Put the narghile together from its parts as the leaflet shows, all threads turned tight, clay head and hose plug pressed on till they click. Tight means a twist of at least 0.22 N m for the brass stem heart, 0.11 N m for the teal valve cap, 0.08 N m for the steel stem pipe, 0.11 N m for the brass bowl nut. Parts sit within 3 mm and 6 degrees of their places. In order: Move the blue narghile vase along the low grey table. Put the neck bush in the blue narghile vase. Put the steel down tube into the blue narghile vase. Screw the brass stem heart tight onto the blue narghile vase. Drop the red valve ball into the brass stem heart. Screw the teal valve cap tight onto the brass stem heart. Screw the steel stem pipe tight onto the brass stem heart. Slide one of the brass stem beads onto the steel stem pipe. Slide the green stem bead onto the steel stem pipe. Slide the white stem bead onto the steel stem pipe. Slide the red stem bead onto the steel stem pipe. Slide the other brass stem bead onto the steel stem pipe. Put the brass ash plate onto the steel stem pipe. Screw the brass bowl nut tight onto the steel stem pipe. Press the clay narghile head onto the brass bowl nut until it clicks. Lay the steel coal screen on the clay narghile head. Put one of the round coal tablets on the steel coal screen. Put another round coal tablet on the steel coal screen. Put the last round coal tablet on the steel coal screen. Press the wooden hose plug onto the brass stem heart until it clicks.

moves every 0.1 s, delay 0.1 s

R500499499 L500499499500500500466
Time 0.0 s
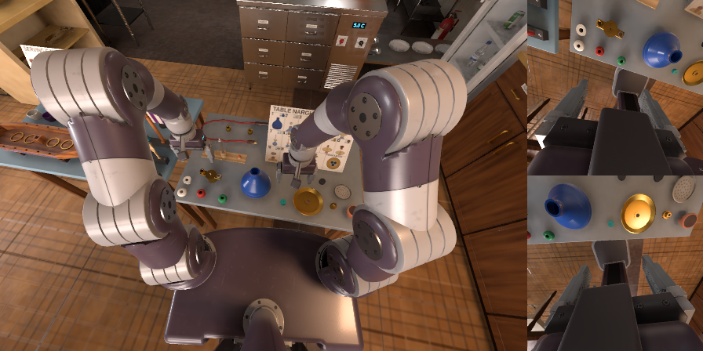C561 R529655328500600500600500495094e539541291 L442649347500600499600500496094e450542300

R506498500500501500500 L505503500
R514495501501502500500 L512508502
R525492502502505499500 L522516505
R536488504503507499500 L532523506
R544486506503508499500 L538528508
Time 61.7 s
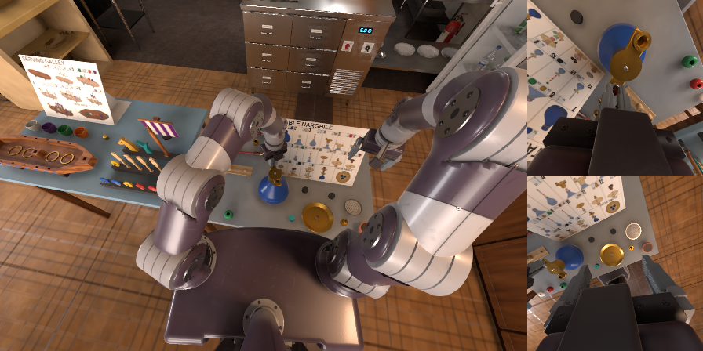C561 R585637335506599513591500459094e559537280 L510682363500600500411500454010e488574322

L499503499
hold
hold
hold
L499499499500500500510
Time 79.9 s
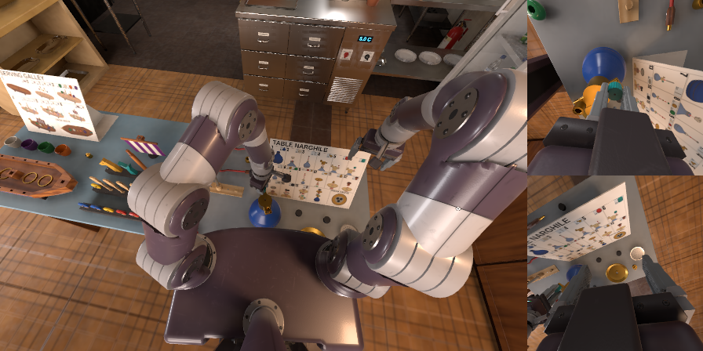C561 R585638336506599513591500459094e559537280 L499683333500600500565500576025e485562310

L499501499501555500500
L499501499501554500500
L499501499501555500500
L499501499500555500500
L499501499500555501500
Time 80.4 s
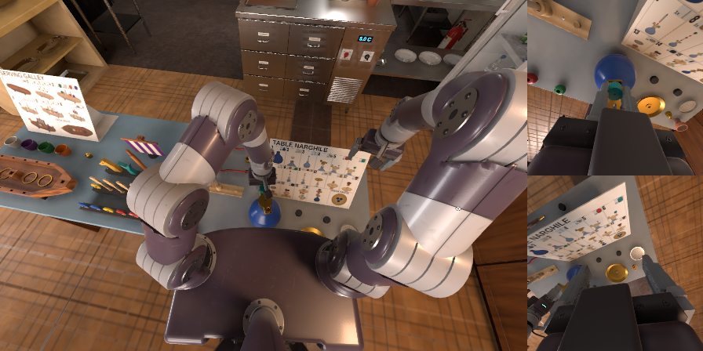C561 R585638336506599513591500459094e559537280 L499683334500600500600500494025e485562310

L499501499501555500500
L499501499501555500500
L499501499500555501500
L499501499500555501500
L499501499501554500500
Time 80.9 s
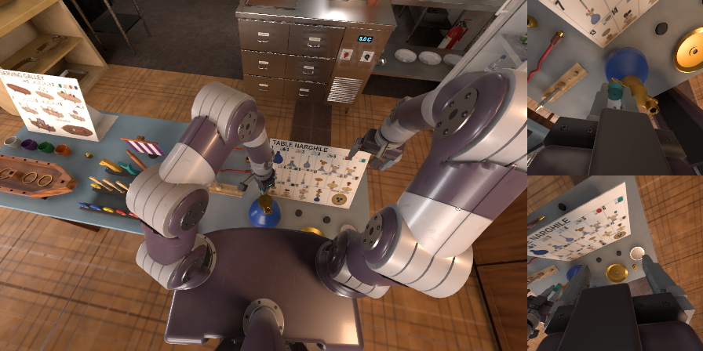C561 R585638336506599513591500459094e559537280 L499683334500600500544500410025e485562310

L499501499501555500500
L499501499501555500500
L499501499501555500500
L499501499501555500500
L499501499501555500500
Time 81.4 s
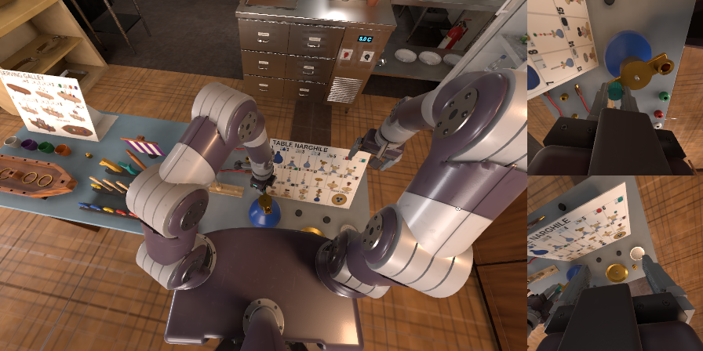C561 R585638336506599513591500459094e559537280 L499683334500600500445500417025e485562310

L499501499501554500500
L499501499501555500500
L499501499500555500500
L499501499500551500500
L499501499500532500500
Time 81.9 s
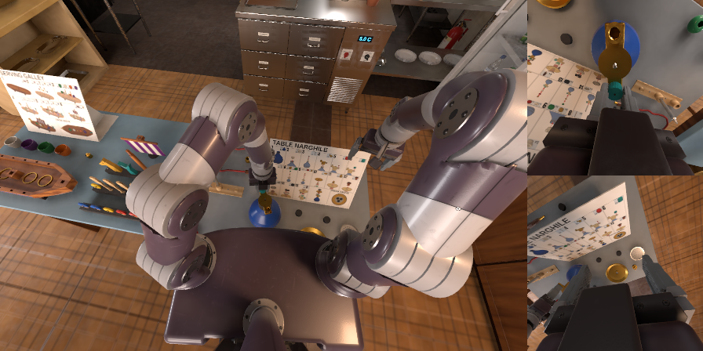C561 R585638336506599513591500459094e559537280 L499683334500600500400500505025e485562310

L499501499500511500500
hold
hold
L499501499500500500515
hold
hold
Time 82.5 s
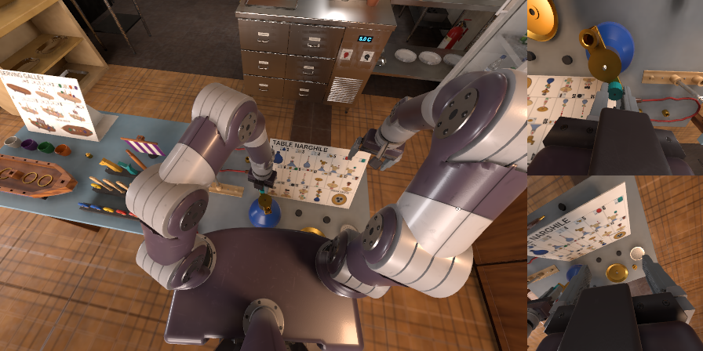C561 R585638336506599513591500459094e559537280 L499683334500600500406500534025e485562310

hold
hold
hold
L499499499501496500500
L499498499500476500500
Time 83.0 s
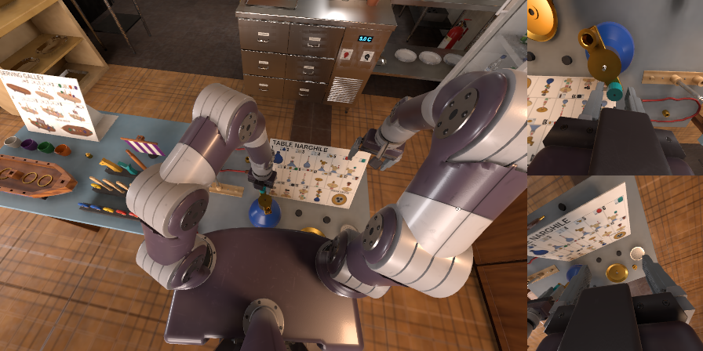C561 R585638336506599513591500459094e559537280 L499684333500600500406500533040e485562310

L499498499500456499500
L499498500500447499500
L499499500500445500500
L499499499500446500500
L499499498500445500500
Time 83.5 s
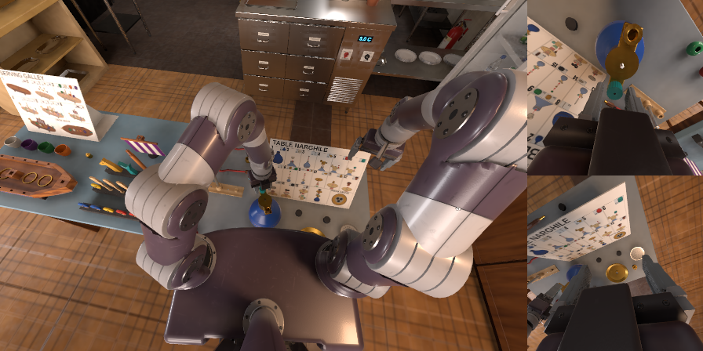C561 R585638336506599513591500459094e559537280 L499683334500600500409500459040e485562310

L499499499499445500500
L500500499499445500500
L500500499500446500500
L499499499500445500500
L499499499500445500500
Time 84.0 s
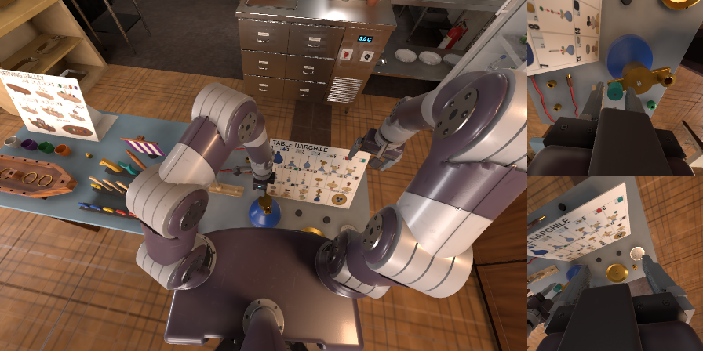C561 R585638336506599513591500459094e559537280 L499683334500600500500500400040e485562310

L499499499500446500500
L499499499500446499500
L499499499500446499500
L499500499500446500500
L500500499500445500500
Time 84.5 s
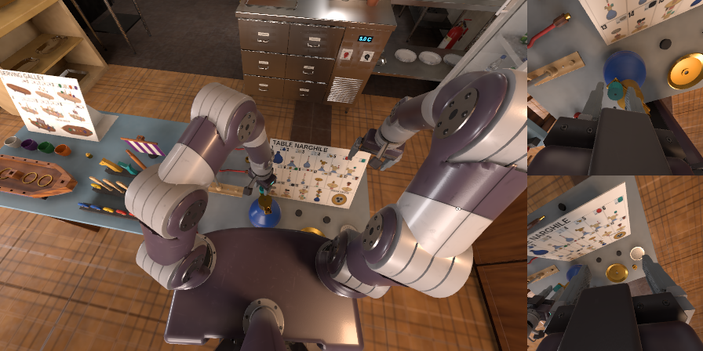C561 R585638336506599513591500459094e559537280 L499683334500600500581500441040e485562310

L500499499500445499500
L499499499500446499500
L499499499499446500500
L499499499499445500500
L499499499500445500500
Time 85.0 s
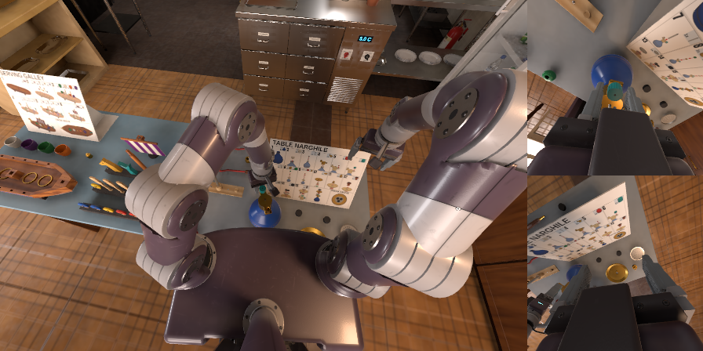C561 R585638336506599513591500459094e559537280 L499683334500600500587501549040e485562310

L499499499501446499500
L500499499500446499500
L499500499500445500500
L499500499500445500500
L500499499500445500500
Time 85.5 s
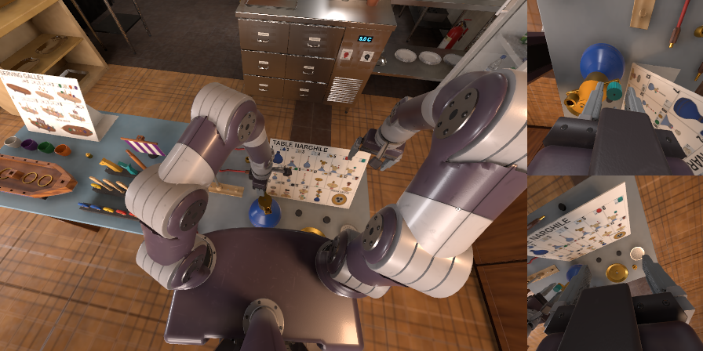C561 R585638336506599513591500459094e559537280 L499683334500600500513500599040e485562310

L499499499500445500500
L499499499500449500500
L499499499500468500500
hold
hold
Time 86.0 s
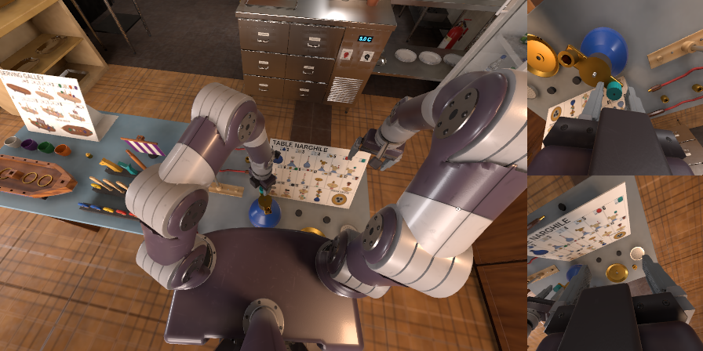C561 R585638335506599513591500459094e559537280 L499683334500600500430500572040e485562310

hold
L500499499
L500499499500500500460
hold
hold
hold
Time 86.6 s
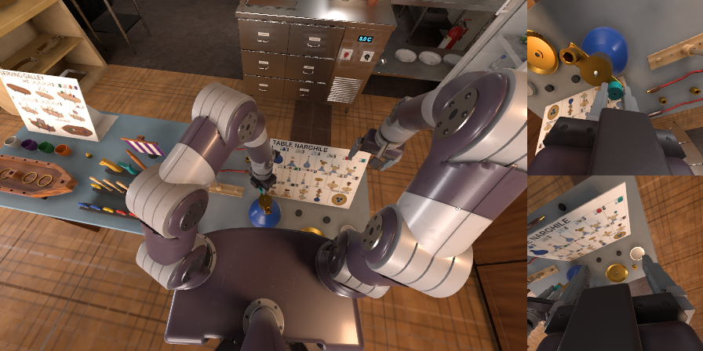C561 R585638336506599513591500459094e559537280 L499683334500600500429500571026e485562310

L499500499501504499500
L499500499501523499500
L499500499500543500500
L499501499500553501500
L499501499500555500500
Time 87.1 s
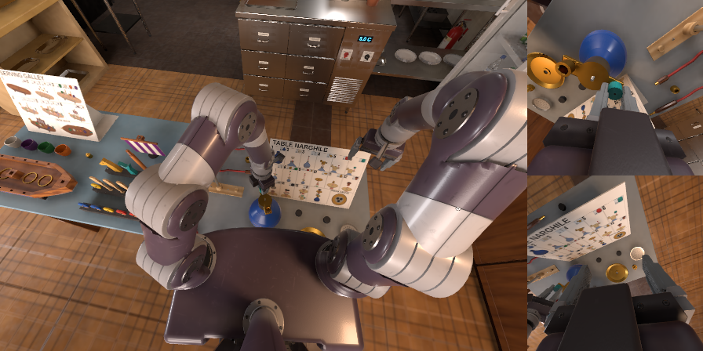C561 R585638336506599513591500459094e559537280 L499683334500600500457500590026e485562310

L499501499500554500500
L499501499501554500500
L499501499501555500500
L499501500500555500500
Re500501500 L499501500500556500500e502500504
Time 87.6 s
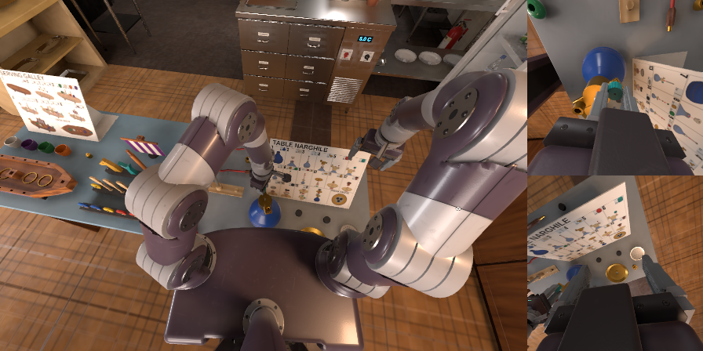C561 R585638336506599513591500459094e559537280 L499683334500600500556500583026e485562310

L499501500501555500500
L499501500501555500500
L499501500501555500500
L500501500501556500500
L500501500501555500500
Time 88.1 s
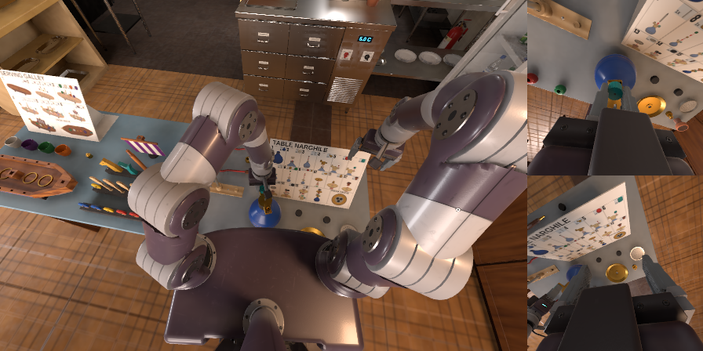C561 R585638336506599513591500459094e559537280 L499683334500600500600500493026e485562311

L500501500500554500500
L500501500500555500500
L500501500501555500500
L500501500501555500500
L500501500501555500500
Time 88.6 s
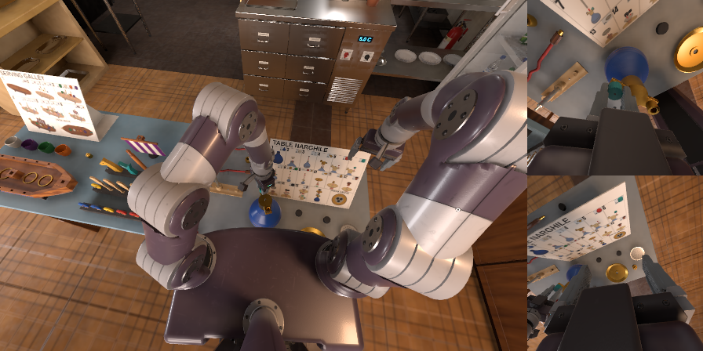C561 R585638336506599513591500459094e559537280 L499683334500600500535500406026e485562310

L500501499501555500500
L500501499501556500500
L500501499501554500500
L500501499501555500500
L500501499501556500500
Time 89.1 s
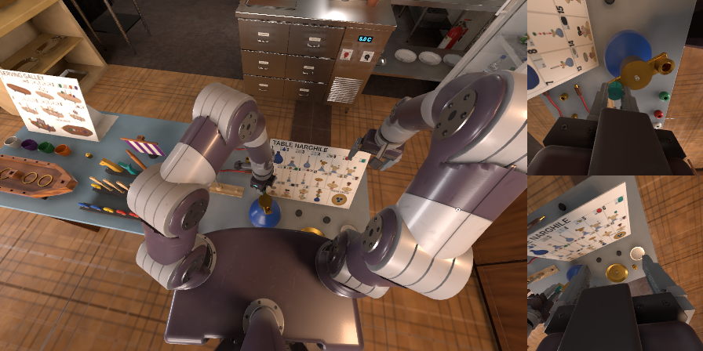C561 R585638336506599513591500459094e559537280 L499683334500600500437500423026e485562310

L500501499501555500500
L500501499500555500500
L500501499500555499500
L500501499500551499500
L500501499500531500500
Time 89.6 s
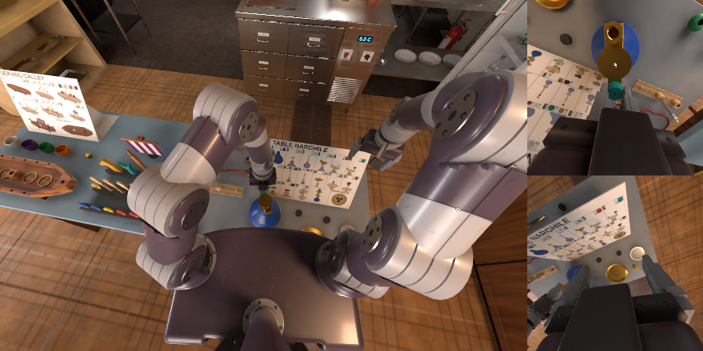C561 R585638336506599513591500459094e559537280 L499684334500600500400500506026e485562310

L499501499500511500500
hold
hold
L499501499500500500515
hold
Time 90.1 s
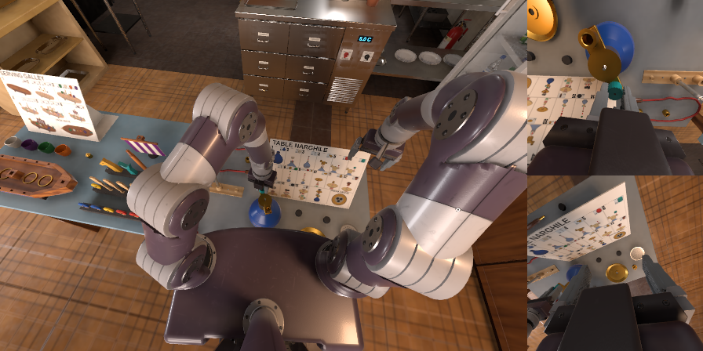C561 R585638336506599513591500459094e559537280 L499684334500600500406500534026e485563310

L500500499
hold
L499498499500487500500
L499498500500466499500
L499498500500451499500
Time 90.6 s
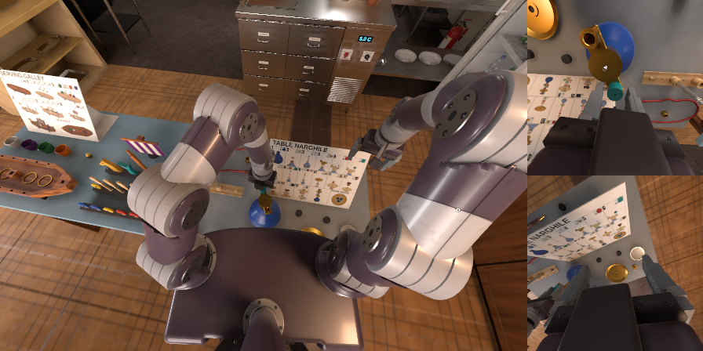C561 R585638335506599513591500459094e559537280 L499684334500600500404500526041e485563310

L499499500500447500500
L499499499500447500500
L499499499500446500500
L499499499500446500500
L499499499500447500500
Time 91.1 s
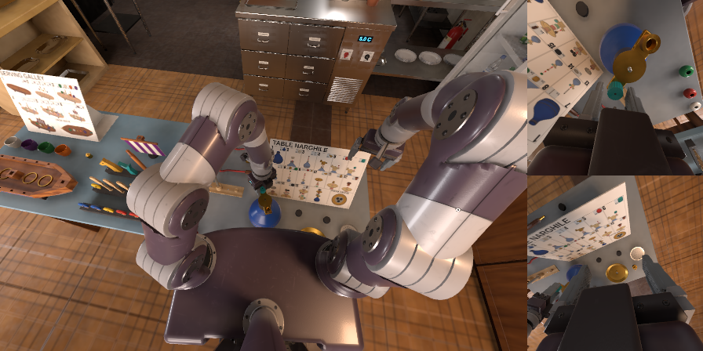C561 R585638335506599513591500459094e559537280 L499683334500600500425500434041e485562310

L499499499500446500500
L499500499499446500500
L500500499499446500500
L500499499500447500500
L499499499500458500500
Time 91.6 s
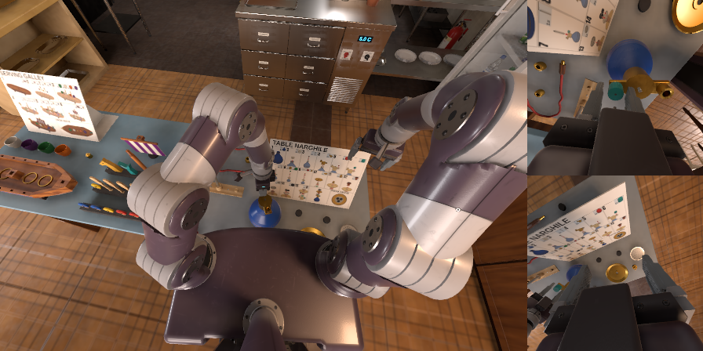C561 R585638336506599513591500459094e559537280 L499684334500600500517500401041e485563310

L499499498500480500500
hold
hold
hold
hold
L499499498500500499460
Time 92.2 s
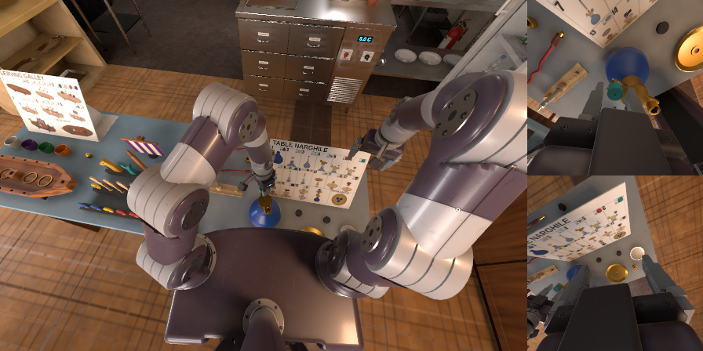C561 R585638336506599513591500459094e559537280 L499683334500600500552500415041e485562310

hold
hold
hold
L499500499500504500500
L499500499500524500500
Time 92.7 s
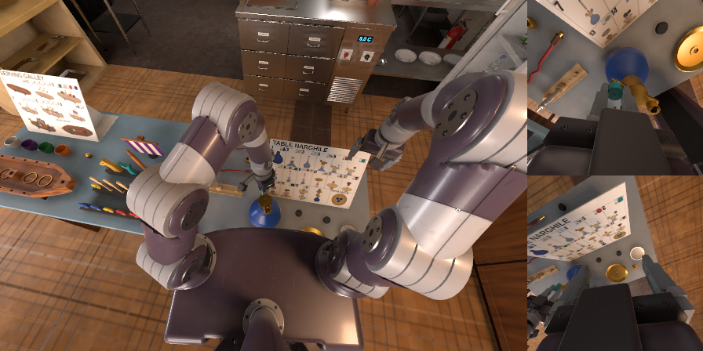C561 R585638335506599513591500459094e559537280 L499683333500600500552500415025e485562310

L499500499500545500500
L499501499501554500500
L499501499501556500500
L499501499501556500500
L499501499501556500500
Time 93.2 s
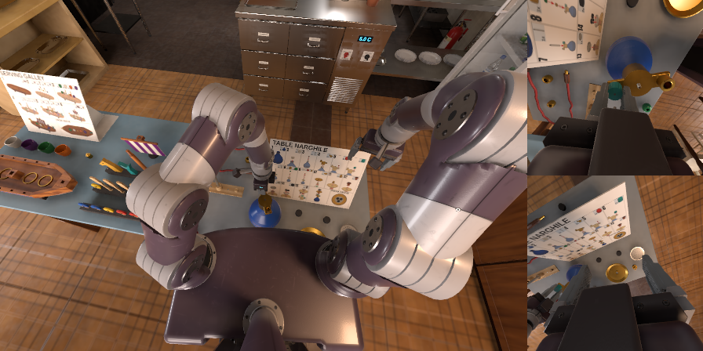C561 R585638336506599513591500459094e559537280 L499684334500600500477500403025e485562310

L499501499501557500500
L499501499501552500500
L499501499501533500500
hold
L498501498500503500500
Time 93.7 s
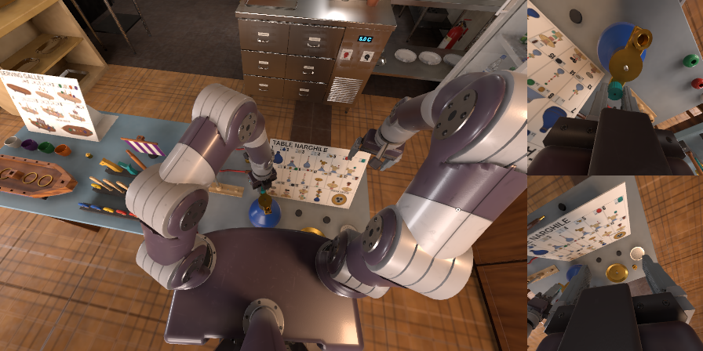C561 R585638336506599513591500459094e559537280 L499684334500600500409500459026e485563310

hold
hold
L499501498500500500515
hold
hold
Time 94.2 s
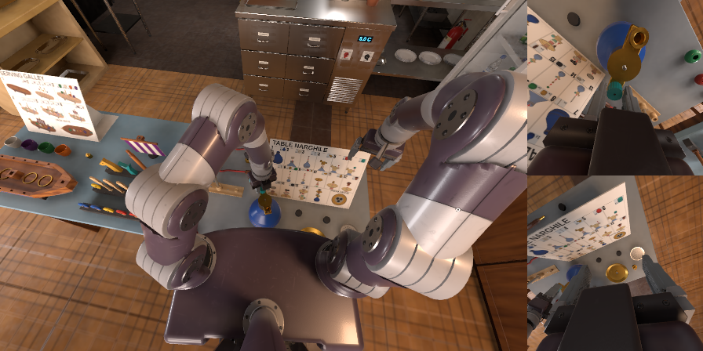C561 R585638336506599513591500459094e559537280 L499684333500600500408500460041e485563310

L499499500
L499497500
L499488499
L498479499500498500491
L492477502500488500500
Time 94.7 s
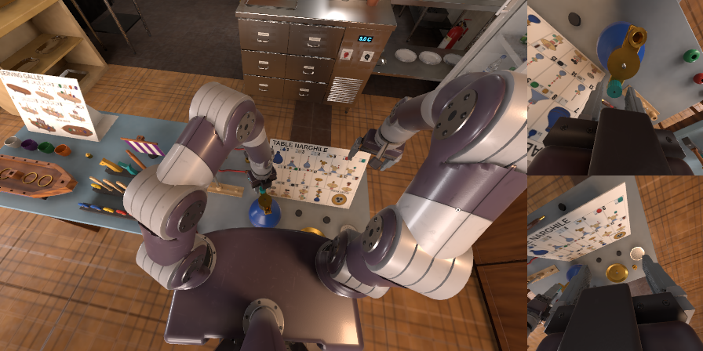C561 R585638335506599513591500459094e559537280 L499681333500600500408500460041e484561309

L484482506500477500500
L476493510500466500500
L471502512499458500500
L469507512499454500500
L469507512500454501500
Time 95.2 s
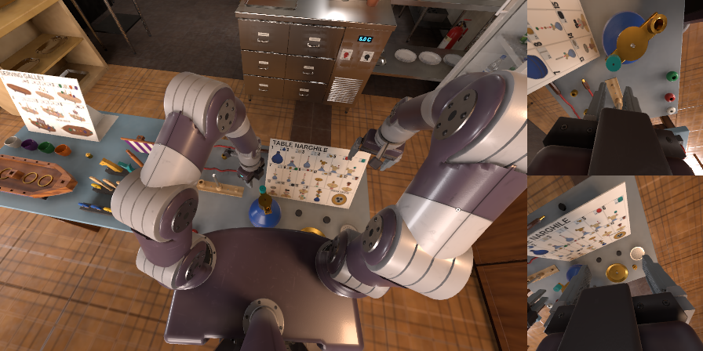C561 R585638336506599513591500459094e559537280 L487677339501600500452500412032e475557310

L468507513500453501500
L469507513500454500500
L469508513500454500500
L469508513500454501500
L468508513500454501500
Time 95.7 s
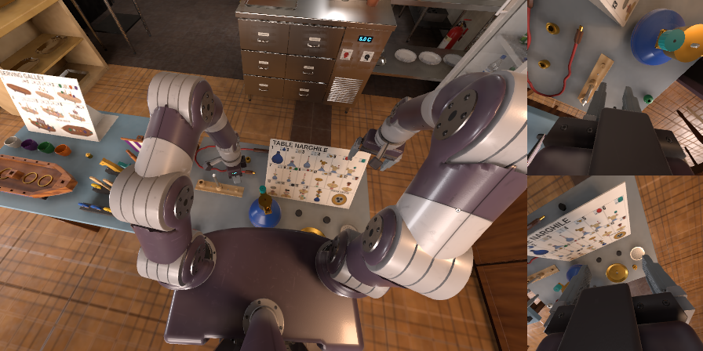C561 R585638335506599513591500459094e559537280 L470681346501600499538499407032e465561317

L469507513501454501500
L469507513501453501500
L469507513500454500500
L469508513500454500500
L471507512500456501500
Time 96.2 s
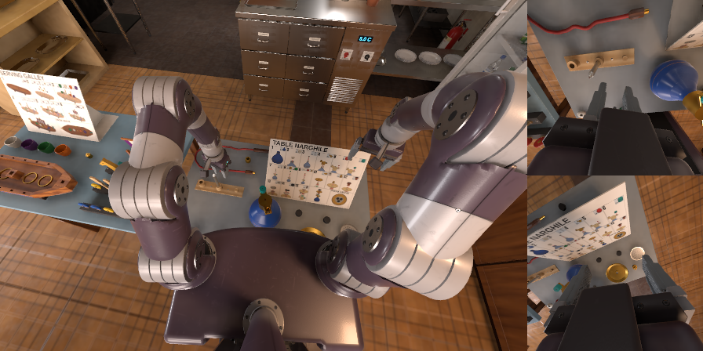C561 R585638335506599513591500459094e559537280 L455685353501600500592499461032e456565321

L474506510500461501500
L479504508501469500500
L486503505501480500500
L492502503500488501500
L496500501500494501500
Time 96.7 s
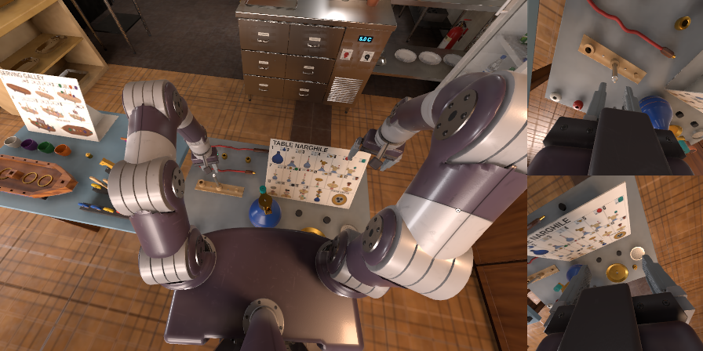C561 R585638335506599513591500459094e559537280 L444688358501600500598500518032e448569324

hold
hold
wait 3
L501500499
hold
hold
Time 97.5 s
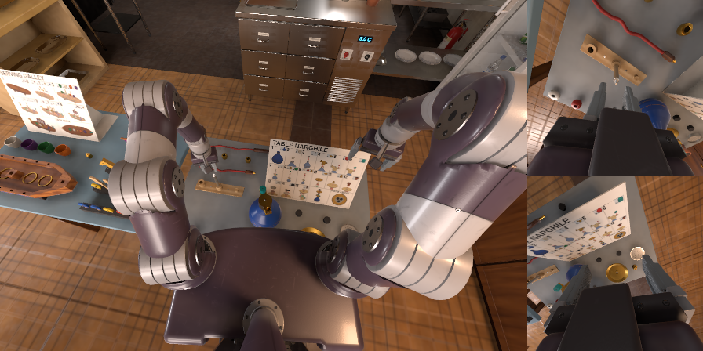C561 R585638335506599513591500459094e559537280 L443688358500600500598500521032e448570324

hold
L500509499
L501519499
L501524499
L500525500
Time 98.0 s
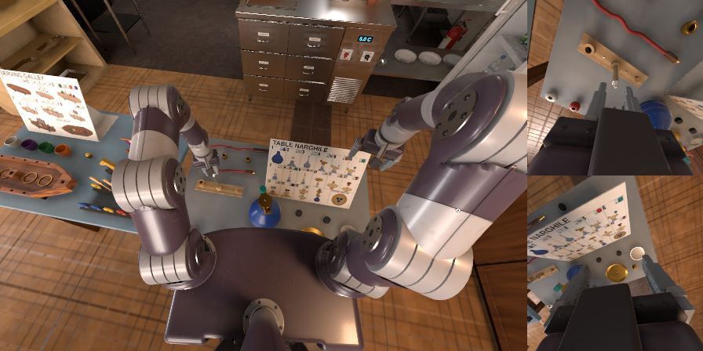C561 R585638335506599513591500459094e559537280 L444693358500600500598500521032e448573326

L500525499
L500524499
L500521499
L500518499501500500468
L500510499
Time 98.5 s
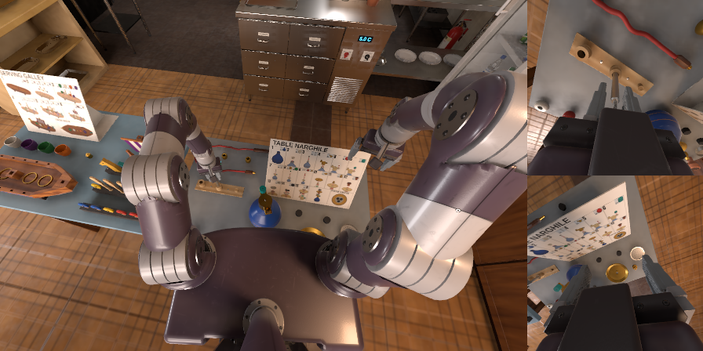C561 R585638335506599513591500459094e559537280 L444707358500600500598500521031e447585331

hold
hold
L500499499
L500489499
L500476499
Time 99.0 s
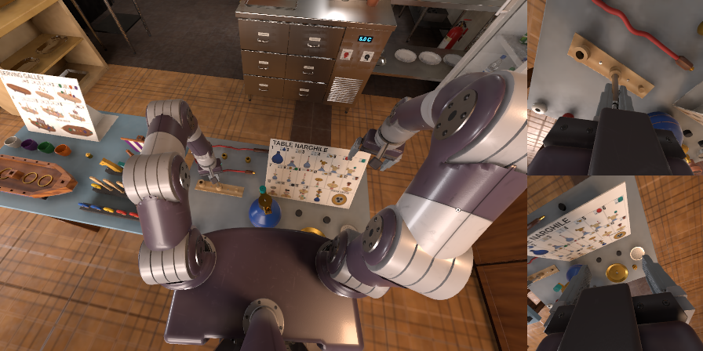C561 R585638335506599513591500459094e559537280 L444708358500600500598500521013e447586332

L502461497500499500500
L507451495500495500500
L518450488499481499500
L529455481499466499500
L535458478499460499500
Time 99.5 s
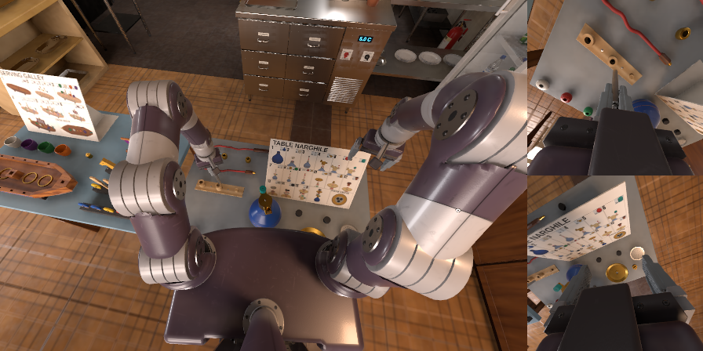C561 R585638335506599513591500459094e559537280 L449686355500600501591500540013e451569324

L537459476499459499500
L539462474499460499500
L540466473499461499500
L542468472499460499500
L544470472499459499500
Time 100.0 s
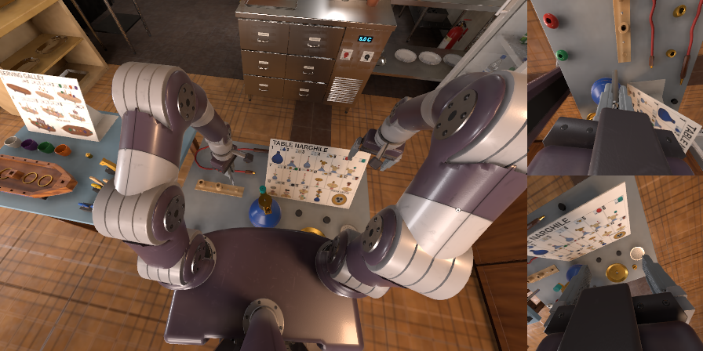C561 R585638335506599513591500459094e559537280 L470665342499600501539499592013e462551307

L545474471499458498500
L546476470499456498500
L543479471499458499500
L539482473499463499500
L530487480499472499500
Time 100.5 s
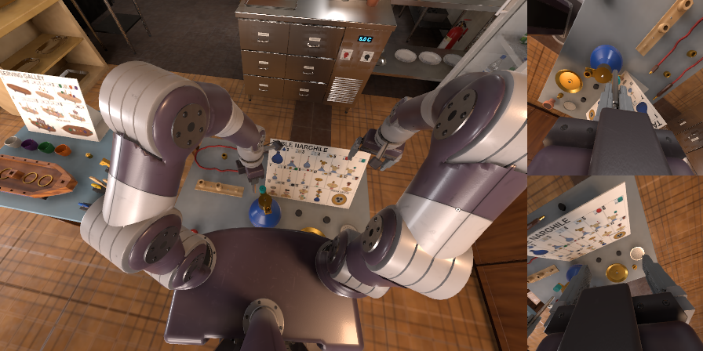C561 R585638336506599513591500459094e559537280 L494653327499600501462499593013e471542291

L520492486499482499500
L510496493500491499500
L503498497500497499500
hold
hold
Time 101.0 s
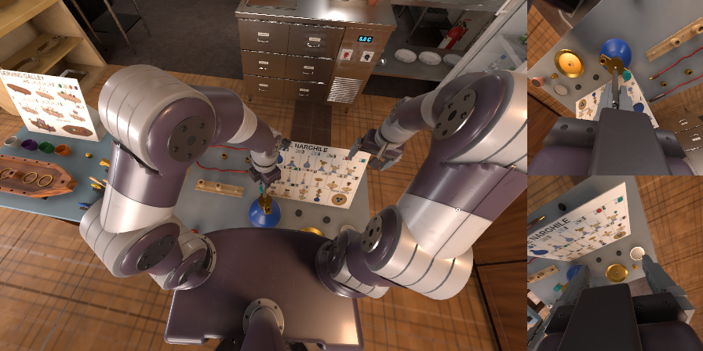C561 R585638336506599513591500459094e559537280 L501650322500600500442500581013e474540286

L500507500
L501515501
L501516501
L500513501
L499507500
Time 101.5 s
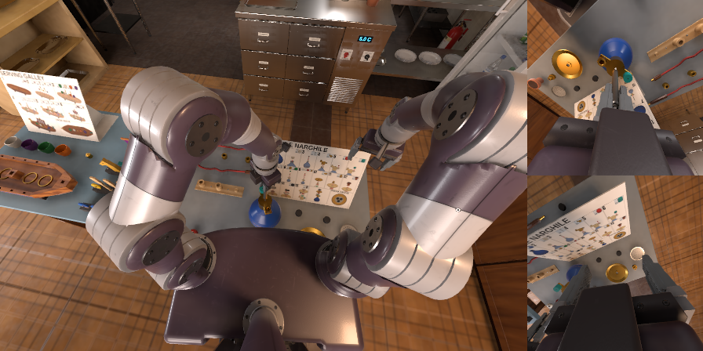C561 R585638336506599513591500459094e559537280 L502656323500600500442500582013e476543289

L499502499
hold
hold
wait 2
L499501499
L498503498
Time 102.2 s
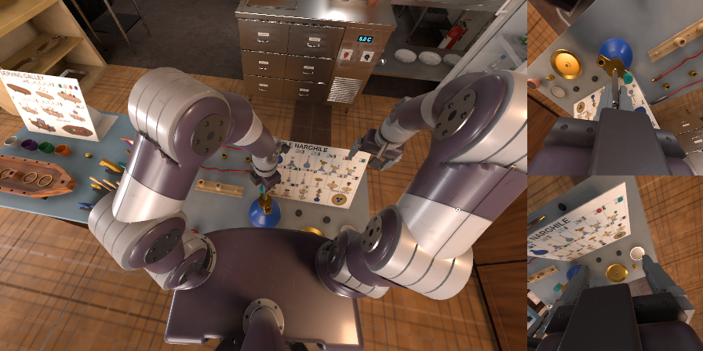C561 R585638336506599513591500459094e559537280 L502657323500600500442500582013e477544291

L499505498
L499506499
hold
hold
L499499499
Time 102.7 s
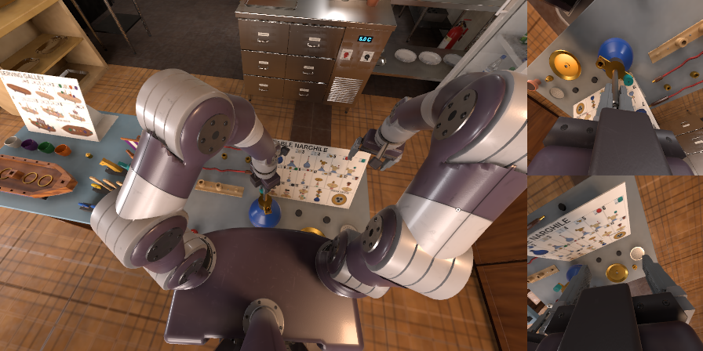C561 R585638336506599513591500459094e559537280 L501660323500600500442500582013e478545292

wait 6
L498502499
L498504499500503500500
L499503499500523501500
L499501498500543501500
L498500498500553500500
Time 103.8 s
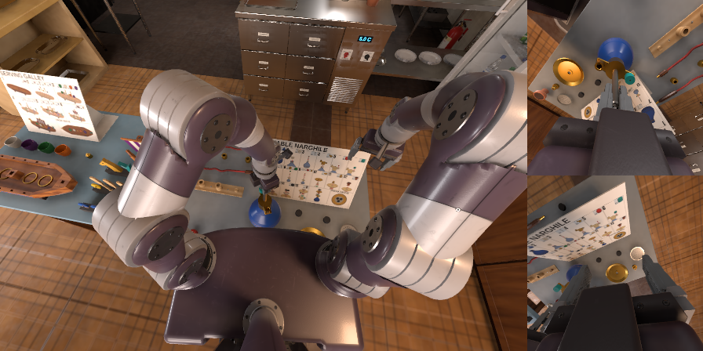C561 R585638336506599513591500459094e559537280 L502661323500600500463500593013e478546293

L497500498500554500500
L497500498501555500500
L497500498501556500500
L498501499500555500500
L498501499500555500500
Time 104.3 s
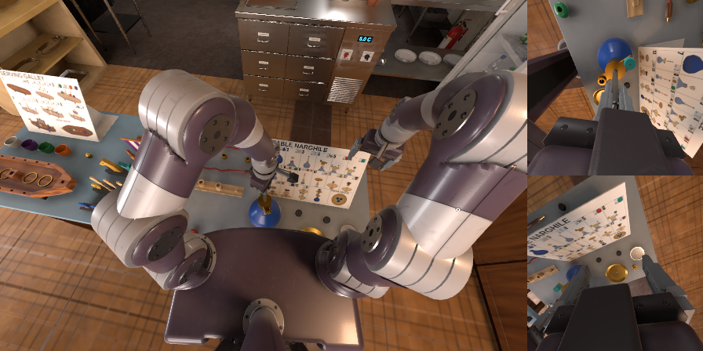C561 R585638336506599513591500459094e559537280 L501661323500600500568500574013e478546293

L498501498501555500500
L497500498501556500500
L497500499500555500500
L498501499500555500500
L498501499500554500500
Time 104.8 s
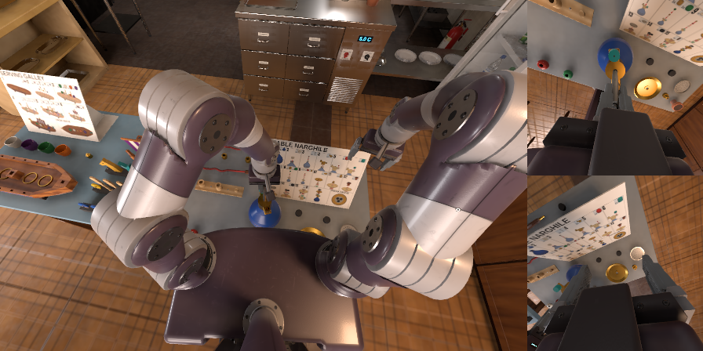C561 R585638336506599513591500459094e559537280 L501661323500600500598500479013e478546293

Re500501500 L498501499500554500500e502499503
L498501499500554500500
L498500498500554500500
L497500498500555500500
L498500499500555500500
